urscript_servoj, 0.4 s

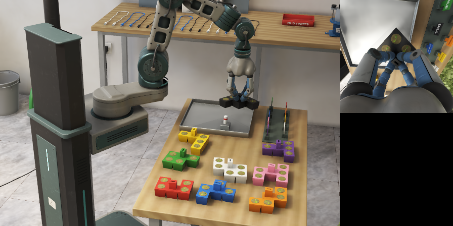R joints 18 25 6 117 0 56 53, 457 -269 918, 1 0 -100, -10 -100 0, 16, tips 0 -18 157, 15 0 158, 0 17 158, -14 0 157. Torso joints 538. Base. Camera -1010 -1463 1740, 61 66 -43, 73 -68 1
servoj([0.3057, 0.4402, 0.1064, 2.0458, -0.0050, 0.9831, 0.9273])
rq_move(230)
set_thumb([0.000, -0.018, 0.157])
set_index([0.015, 0.000, 0.158])
set_middle([0.000, 0.017, 0.158])
set_ring([-0.014, 0.000, 0.157])
set_torso([0.538])
set_base([0.000, 0.000, 0.0000])

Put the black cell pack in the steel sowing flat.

servoj([0.1545, 0.4961, 0.1960, 1.9403, 0.0028, 1.0033, 1.5508])
rq_move(253)
set_thumb([0.000, -0.002, 0.149])
set_index([-0.009, 0.000, 0.144])
set_middle([0.001, -0.007, 0.144])
set_ring([0.006, 0.000, 0.144])
set_base([0.000, 0.000, 0.0003])
